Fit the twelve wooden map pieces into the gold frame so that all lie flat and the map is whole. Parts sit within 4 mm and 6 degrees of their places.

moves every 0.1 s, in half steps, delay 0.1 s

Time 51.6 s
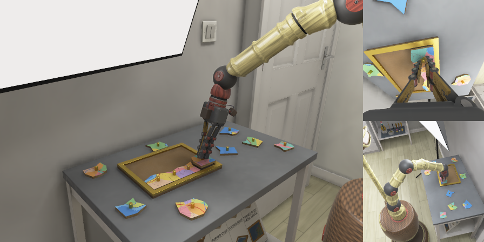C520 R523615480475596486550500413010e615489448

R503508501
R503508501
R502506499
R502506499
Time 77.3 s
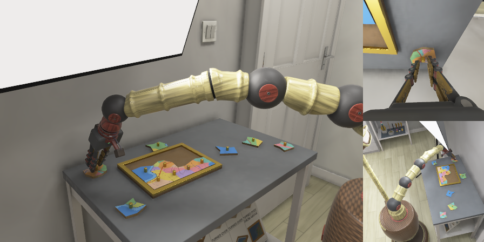C520 R428620472462584538430501429024e558543433

hold
hold
hold
hold
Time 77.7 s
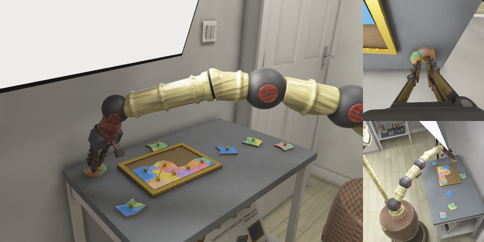C520 R428620472462584538430501429012e558543433

hold
hold
hold
hold
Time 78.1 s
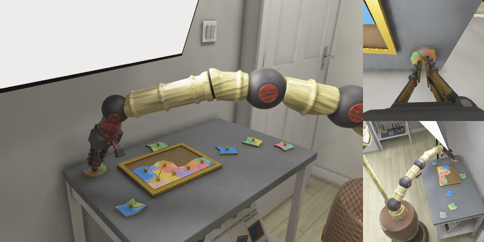C520 R428620472462584538430501429010e558543433

R505492502
R505480502
R507466501
R515456499501496502500
R527458499500492500500
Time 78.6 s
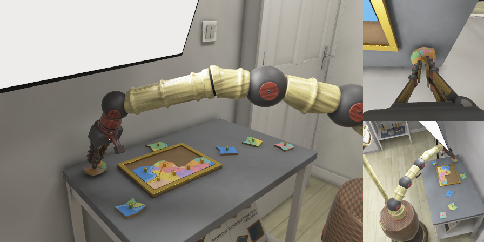C520 R429616472462584538430501428010e559541433

R549466503500482500500
R571474505500472500500
R592482507500464500500
R607484508499456498500
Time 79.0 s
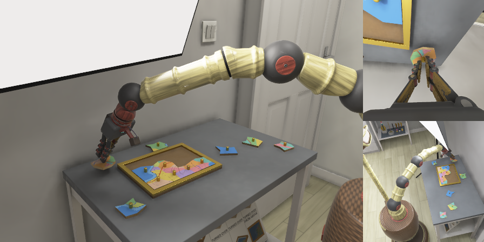C520 R439611472456583533441501419010e568525434

R612490510499452498500
R602494513499454498500
R591496512499456498500
R584500512498458496500
